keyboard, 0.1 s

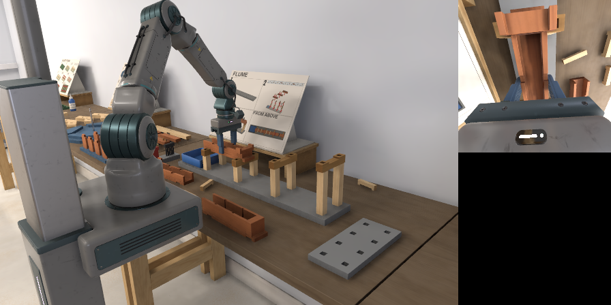R -30 434 1349, 0 100 0, -76 0 -65, 50. Base. Camera 548, -2 32 95, 100 5 0

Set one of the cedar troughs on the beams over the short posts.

> z15
